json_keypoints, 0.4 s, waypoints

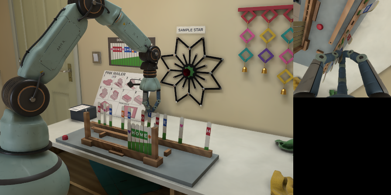R 504 -57 179, 0 0 -100, 99 14 0, 2, tips 0 -10 147, 8 4 147, -6 4 147. Base. Camera -364 -849 522, 71 66 -24, 68 -73 -2
{"arm": {"points": [504.0, -57.3, 298.8, 493.1, -58.6, 178.8, 514.7, -55.6, 178.8], "thumb": [0.0, -10.5, 146.8], "index": [7.6, 4.5, 146.6], "middle": [-6.2, 4.0, 146.9]}, "base": [0.0, 0.0, 0.000]}

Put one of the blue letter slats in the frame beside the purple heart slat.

{"arm": {"points": [424.4, -63.9, 318.8, 403.9, -66.4, 198.9, 444.1, -60.7, 198.7], "thumb": [0.0, 12.4, 132.7], "index": [-19.3, -11.7, 125.4], "middle": [17.0, -10.0, 126.6]}, "base": [0.2, 0.3, 0.000]}
